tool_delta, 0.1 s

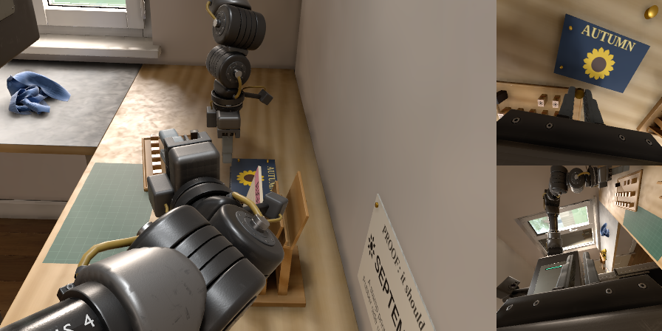R -86 285 482, -39 0 92, 0 100 0, 16. L -27 530 869, 0 100 0, 9 0 -100, 17. Base. Camera 602, 2 54 84, 100 -4 0

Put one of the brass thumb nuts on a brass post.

R500500500 L529465507500500474483 B500500500
